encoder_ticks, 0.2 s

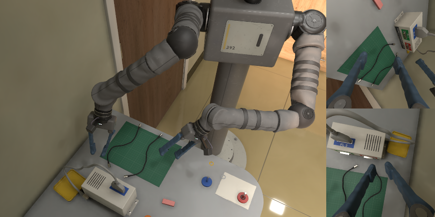R joints 115 -4 130 101 -64 -51 88, 563 -526 144, 43 -12 -89, -2 -99 12, 24. L joints 63 2 -78 88 -148 70 86, 513 -247 118, 26 -60 -76, 29 -70 65, 72. Camera 1095 -203 1154, -61 -8 -79, -14 99 1
3356,2006,3532,3202,1321,1466,3052,24,2763,2073,1158,3051,367,2841,3030,72

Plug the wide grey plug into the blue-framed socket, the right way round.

3315,2066,3568,3209,1564,1496,2947,24,2763,2073,1158,3051,367,2842,3030,72
